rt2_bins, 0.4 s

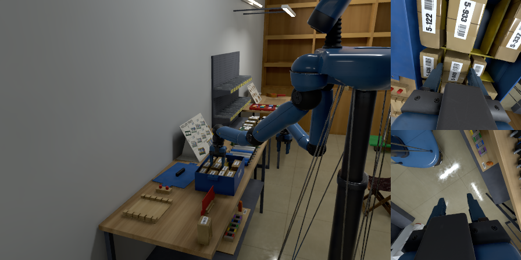R 303 -415 987, 1 -1 -100, 97 -25 1, 53. L 611 -55 965, 5 1 -100, -98 -19 -5, 62. Base. Camera -124 1406 1700, 49 -82 -30, -86 -51 -2

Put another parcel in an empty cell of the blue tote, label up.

0 128 128 128 128 128 128 111 128 128 139 128 128 128 54 128 128 128
